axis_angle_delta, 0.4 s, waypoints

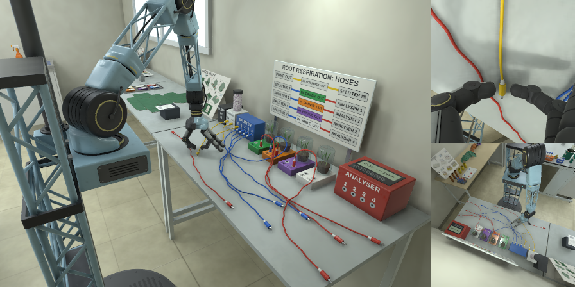R 539 290 27, -2 -10 -99, 74 -67 5, 22, tips 0 -24 158, 30 125 157, 0 22 160, -30 125 157. Base. Camera -23 -838 659, 46 78 -43, 86 -51 0

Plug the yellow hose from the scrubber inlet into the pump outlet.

position: 0.2 -0.2 -0.9; rotation: 0.00 -0.03 -1.00 0.7; gripper: 2.2; thumb: 0.0 0.0 0.0; index: 0.0 0.0 0.0; middle: 0.0 0.0 0.0; ring: 0.0 0.0 0.0
